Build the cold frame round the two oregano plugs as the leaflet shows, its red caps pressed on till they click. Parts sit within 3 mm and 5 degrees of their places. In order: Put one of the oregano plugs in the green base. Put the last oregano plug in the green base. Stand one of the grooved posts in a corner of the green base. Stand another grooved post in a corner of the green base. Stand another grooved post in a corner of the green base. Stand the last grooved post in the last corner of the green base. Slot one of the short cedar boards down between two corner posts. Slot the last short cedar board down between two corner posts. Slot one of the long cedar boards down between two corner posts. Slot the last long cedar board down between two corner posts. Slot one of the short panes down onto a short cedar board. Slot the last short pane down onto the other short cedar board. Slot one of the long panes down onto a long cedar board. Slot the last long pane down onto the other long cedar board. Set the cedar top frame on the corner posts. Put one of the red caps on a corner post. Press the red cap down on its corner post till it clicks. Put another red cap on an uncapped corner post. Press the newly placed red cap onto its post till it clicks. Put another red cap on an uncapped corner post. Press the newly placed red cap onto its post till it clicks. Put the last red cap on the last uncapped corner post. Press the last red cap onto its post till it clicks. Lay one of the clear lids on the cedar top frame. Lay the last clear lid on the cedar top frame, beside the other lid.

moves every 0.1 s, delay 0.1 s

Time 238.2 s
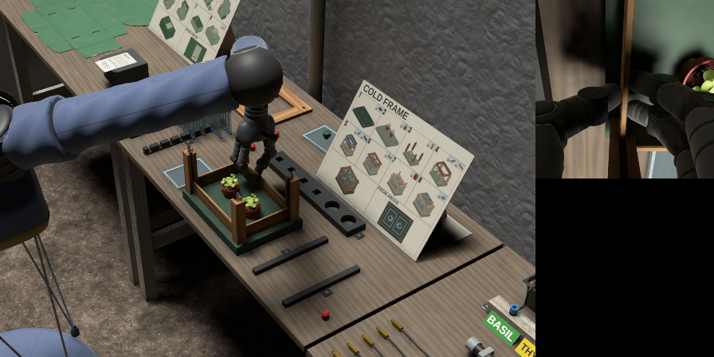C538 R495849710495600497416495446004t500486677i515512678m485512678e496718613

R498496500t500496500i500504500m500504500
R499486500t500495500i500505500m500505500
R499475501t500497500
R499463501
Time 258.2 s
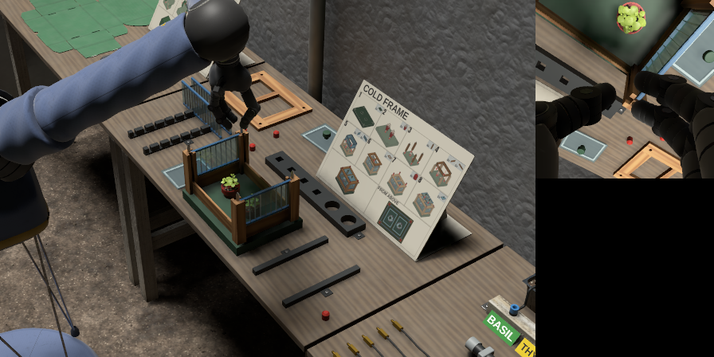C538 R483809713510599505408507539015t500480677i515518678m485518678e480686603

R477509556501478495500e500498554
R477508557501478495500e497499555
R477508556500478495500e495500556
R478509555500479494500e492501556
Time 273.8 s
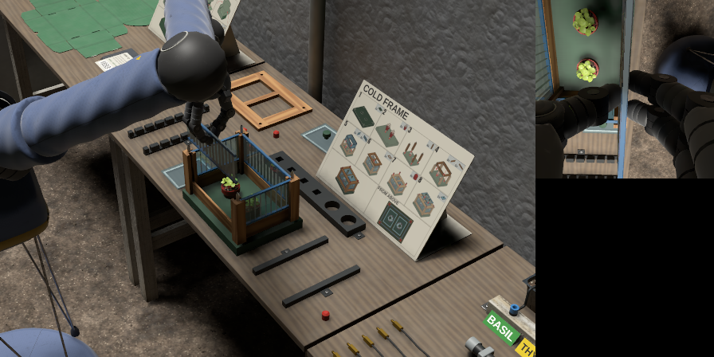C538 R470796676498600499416498445001t500487676i515510678m485511678e471687570

hold
hold
hold
hold
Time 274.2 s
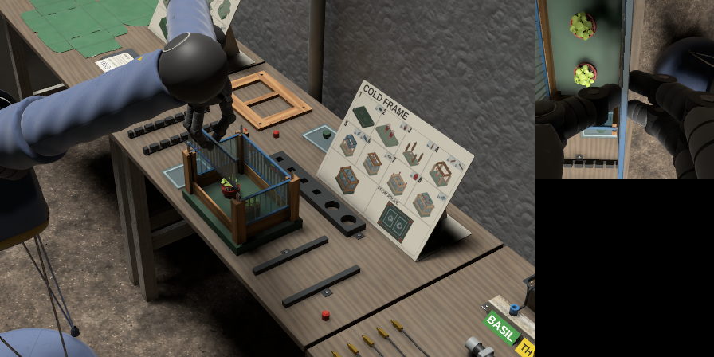C538 R470798675497600499416497445001t500487676i515510678m485511678e472688570

hold
hold
R498499501
hold
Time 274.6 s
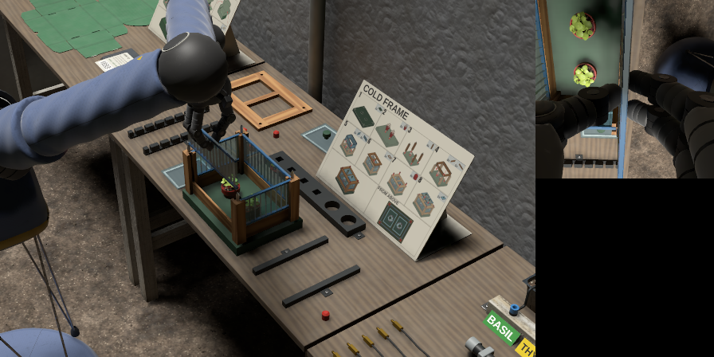C538 R470798675498600499416497445001t500487676i515510678m485511678e472687570

R499498501
R499498501
hold
R498503500
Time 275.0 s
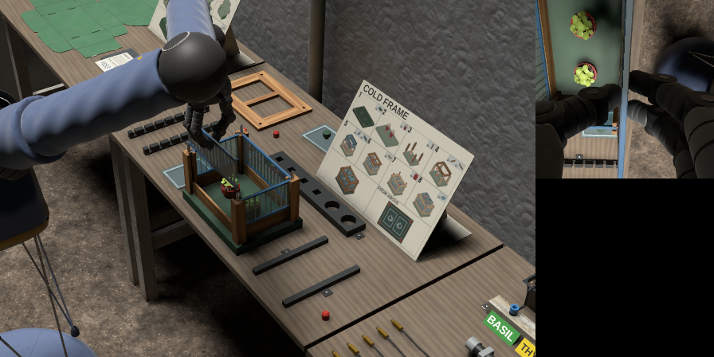C538 R470798675498600499416497445001t500487676i515510678m485511678e472687570

R498509500500501501500
R499513499
R499514499
R498513500
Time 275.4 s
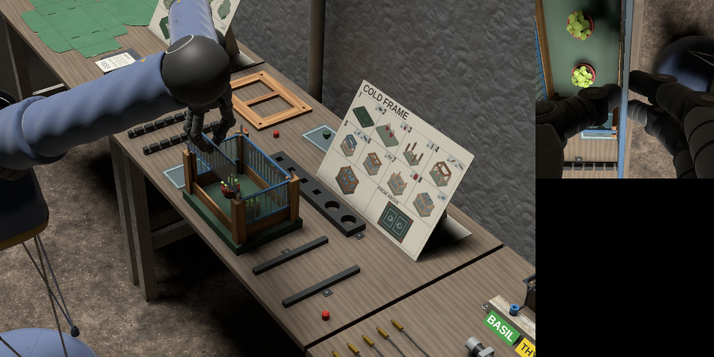C538 R470802675497600499416496446001t500487676i515510678m485511678e473690570

R498511501
R498516501e505508501
R499525501e508512503
R499531500e512517504
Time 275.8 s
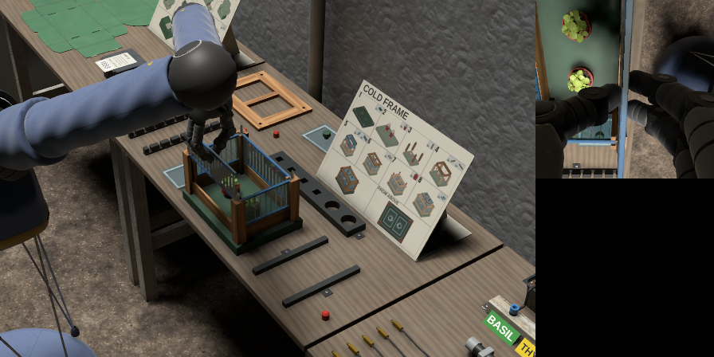C538 R470809675496600498416496446001t500487676i515510678m485511678e476693572

R499535500e514521504
R498531500e511518504
R498522500e508514502
R498512500e505509500
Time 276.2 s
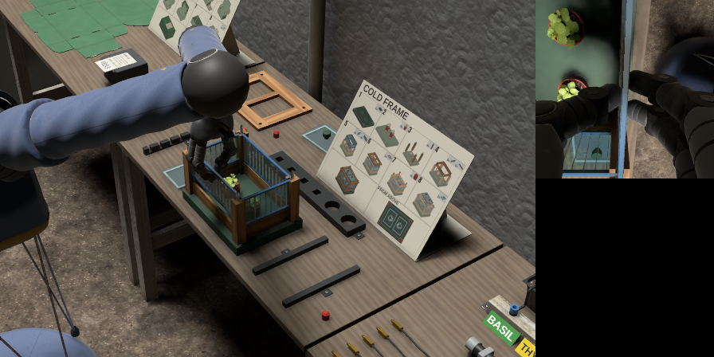C538 R470824675496600498416496446001t500487676i515510678m485511678e481699575

hold
hold
hold
hold
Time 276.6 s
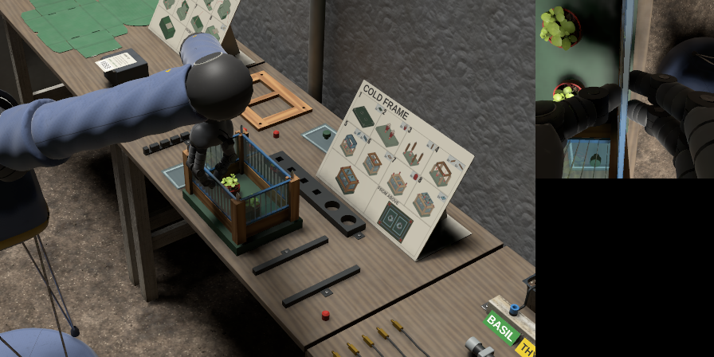C538 R470827675497600499416496446001t500487676i515510678m485511678e482701576

Rt500510496i500491497
Rt500498502i500503502m500503502
Rt500473509i500526507m500526507
Rt500439506i500556506m500551508
Rt500435501i500565501m500563502
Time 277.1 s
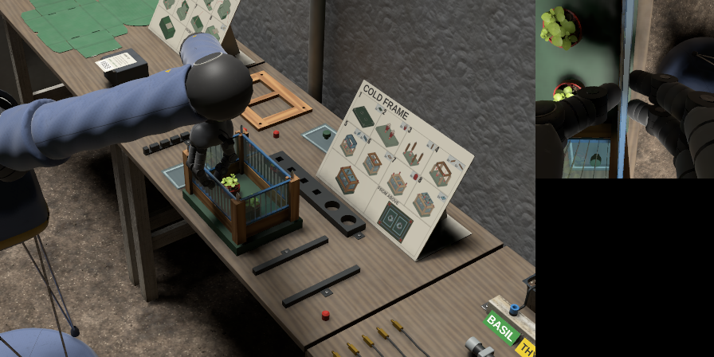C538 R470827675497600499416496446012t500482679i515516681m485516680e482701576

Rt500449493i500548496m500547497
Rt500473492i500528494m500529494
Rt500487495i500518494m500520493
Rt500495498m500513495
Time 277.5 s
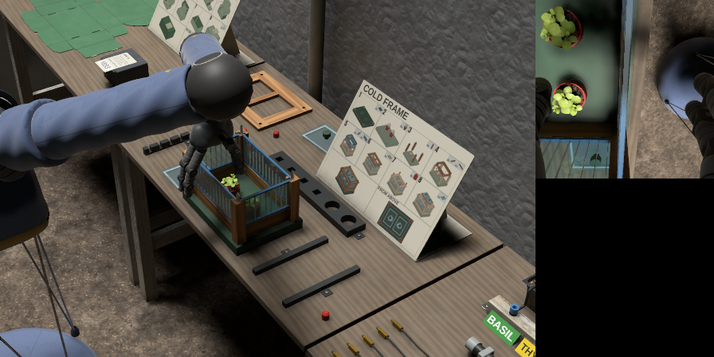C538 R470827675497600499416496446142t500414679i515579682m485578683e482701576

R499497501t500502499i500502497m500503497
R499487501t500511499i500490499m500490499
R499475501500501500500
R499462504500502500500t500512499i500489499m500489499e488484493
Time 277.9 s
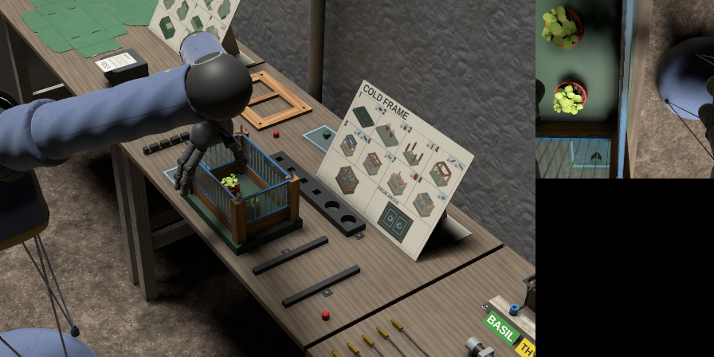C538 R470825675497600499416496446148t500414677i515585679m485584679e481700575

R500455511500504500500t500508500i500489500m500489500e487478500
R505465531499508499500t500507500i500489500m500489500
R509482550499511499500t500505500i500488500m500488500
R511498561499513500500t500506500i500488500m500488500
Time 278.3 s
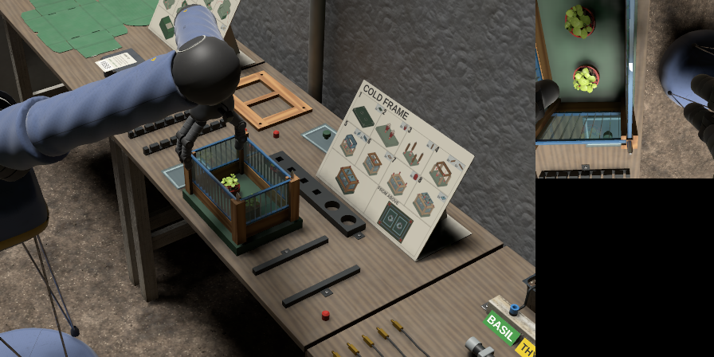C538 R471809681497600499412497452121t500426677i515570678m485570678e477691579

R511506561500515500500t500507500i500488500m500488500e512499558
R511511559500516499500t500508500i500488500m500488500e511502557
R510512557501517498500t500508500i500488500m500488500e510508556
R510515558501518498500t500509500i500488497m500488496e510513555
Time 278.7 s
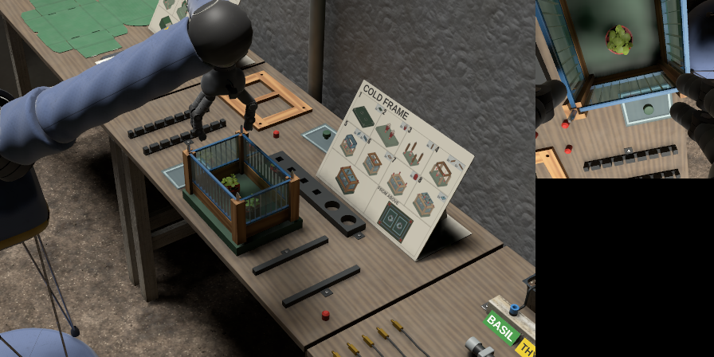C538 R477811708496600498404496473099t500434677i515556678m485556678e482689606

R510517559501519499500t500509500i500488491m500488490e509516556
R510518558500519499500t500510500i500488486m500487484
R510518557500520498500t500509500i500488485m500488486
R510518558501520498500t500511493i500489490m500489491
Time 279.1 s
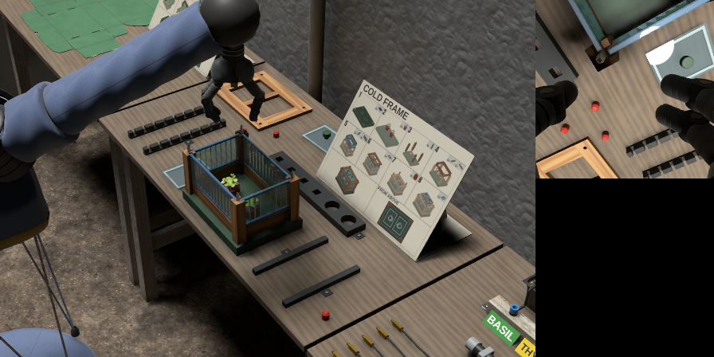C538 R481818733497600498400497500072t500445677i515540670m485539669e485694632

R510518558501520498500t500512489i500491496m500492497e500523552
R511519558501520498500t500512485i500498499m500496499e497524554
R511518558501520498500t500512488i500496500m500497500e495526553
R511518558501520498500t500510492e493528553
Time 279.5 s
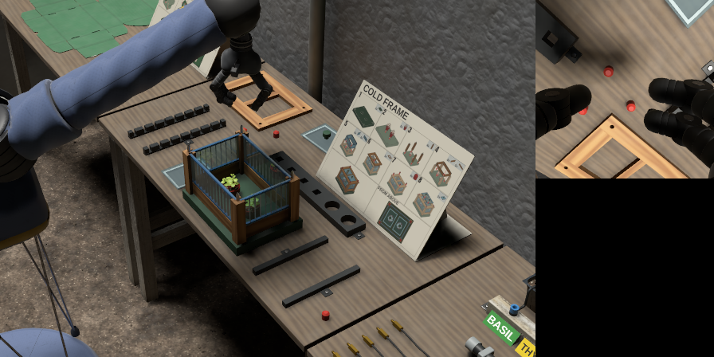C538 R486826759497600498405498531046t500460666i515529661m485528660e484703657

R510518557501519498500t500508497e490530554
R510519557501519498500t500499502i500499499e487531554
R511520558501518498500t500496503i500497499m500497499
R511520557501517498500t500500499i500500499m500499500
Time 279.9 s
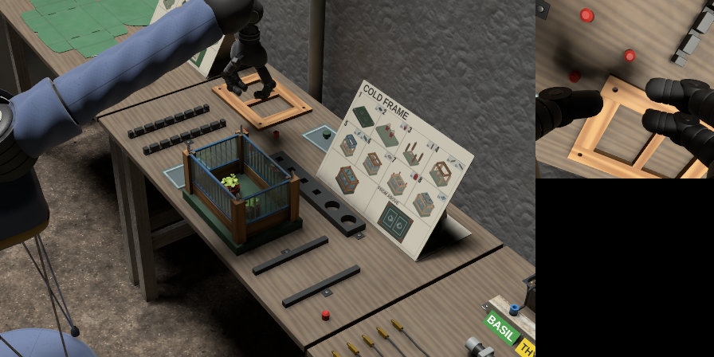C538 R491834784498600498418499557035t500470659i515526660m485527660e479715681

R511522556501516498500t500505498i500501500m500501500
R510523553501515498500t500505498m500501500
R509524550501513498500
R508525542501511498500
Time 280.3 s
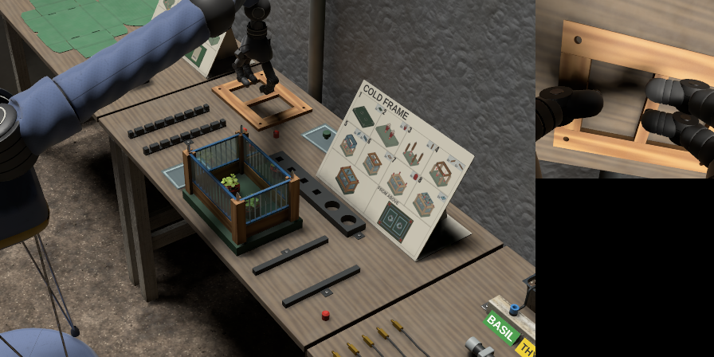C538 R496844809498600499434500575033t500471659i515526660m485526660e468730706

R507526534501509497500
R505522520501506497500
R501517508
R501510500501501499500
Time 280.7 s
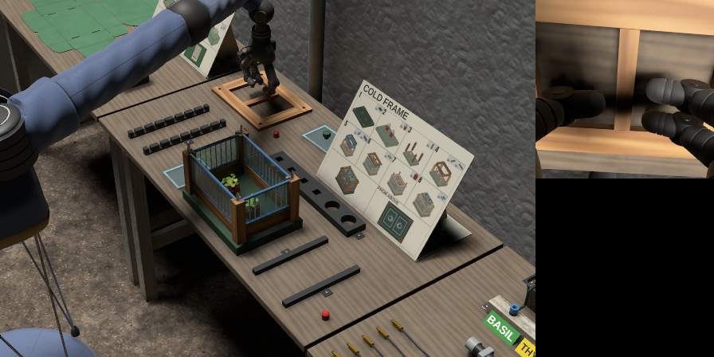C538 R499855824499600499445500584033t500472659i515527660m485526660e453747725

hold
hold
hold
hold
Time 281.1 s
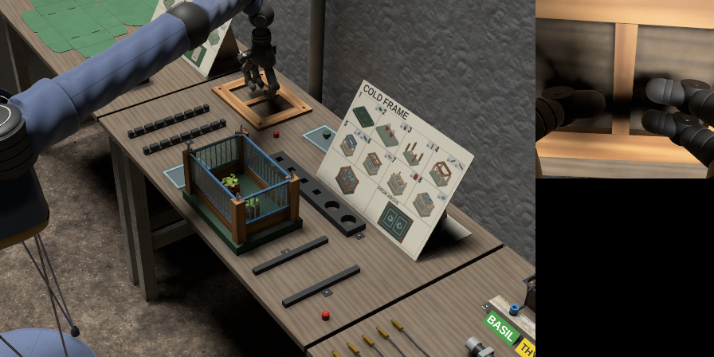C538 R499858824499600500446500584033t500472659i515527660m485526660e453749725

hold
R499499497
R499499496
hold
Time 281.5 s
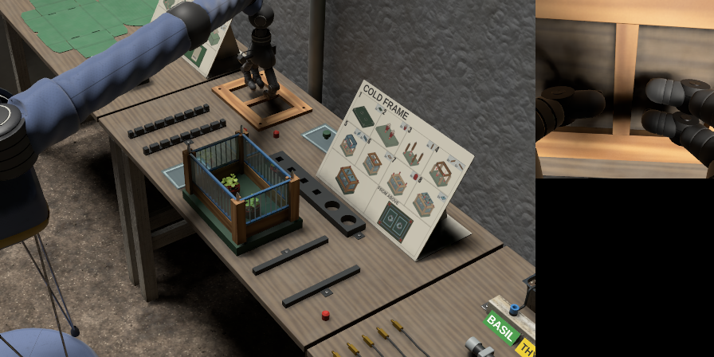C538 R499858824500600500446500584033t500472659i515527660m485526660e454749725

hold
R498500499
R496508500
R495516500499499499500t500504500i500496500m500496500
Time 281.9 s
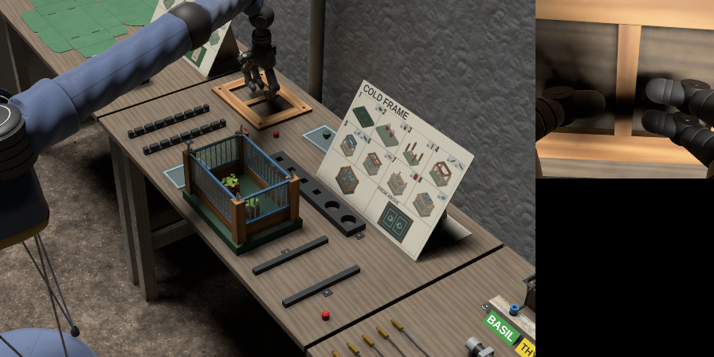C538 R499858824500600500446500584033t500472659i515527660m485526660e454749724

R496518499t500505500m500495500
R498514499i500495500e495512506
R499507498t500503500i500495500m500495500
Rt500503499i500495500m500495500
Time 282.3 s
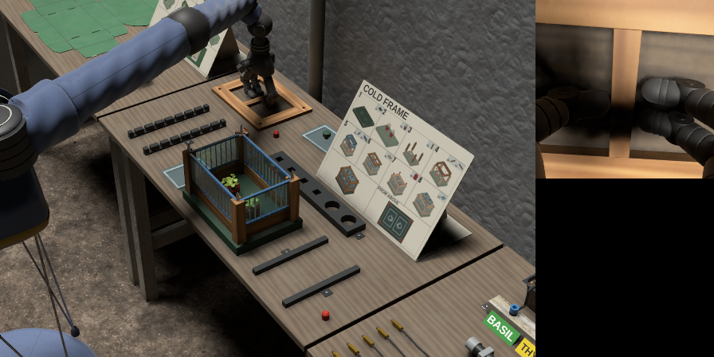C538 R498865824500600499445501583024t500476659i515522659m485522659e453753726

R499500499t500503500
Rt500499500i500496501m500496501
Rt500498500i500496500m500500501
Ri500495500m500501500
Rt500505498i500498499m500498499
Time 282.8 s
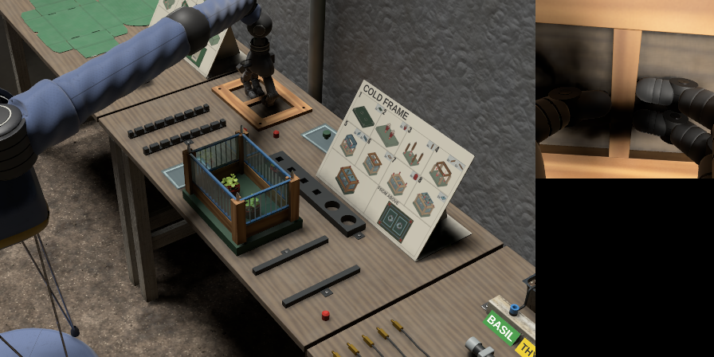C538 R498865824500600499445501583019t500476659i515517660m485517660e453753726

Rt500510495i500496497m500494497
R498498498t500514494i500493496m500491496
R498488498
R499475498i500491496m500491496
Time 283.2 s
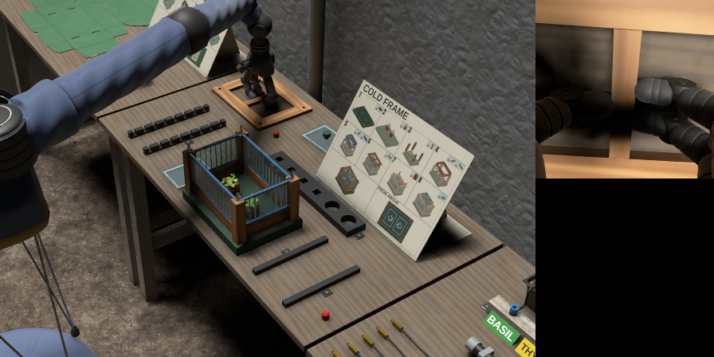C538 R498865824500600499445501583015t500479658i515517659m485517659e453753725

R499460494m500490496
R498450488
R497446477
R496448467
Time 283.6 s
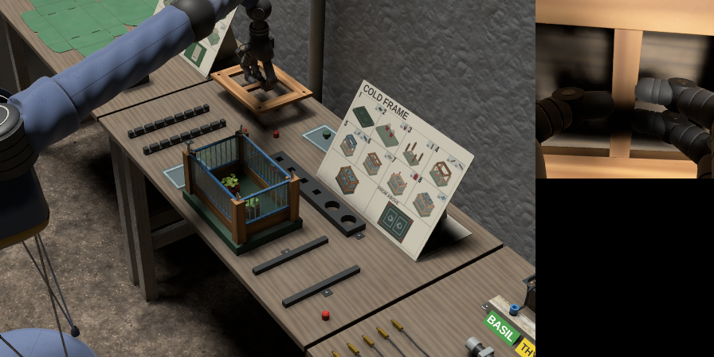C538 R498848821501600499445501583015t500480658i515517659m485516660e457741721

R496454457e528458455
R495460450e524453451
R495466445e523458448
R494471442e524469446
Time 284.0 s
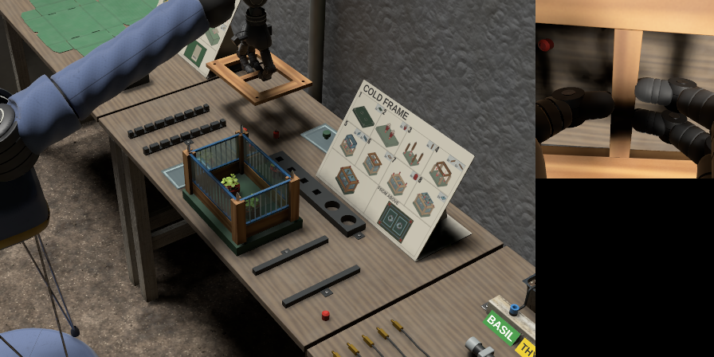C538 R496829801502600500445501583015t500480658i515517659m485516660e470720699

R494476441e523477444
R494481440e521482444
R493483439e518484445
R493484438e516487444
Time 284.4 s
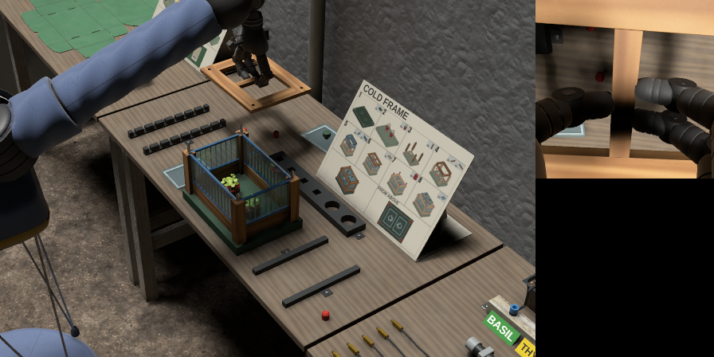C538 R494819775502600500445501583015t500480658i515517659m485516660e480707672

R493486437e514490443
R493486438e511491444
R493486439e508491443
R493486439e506493443
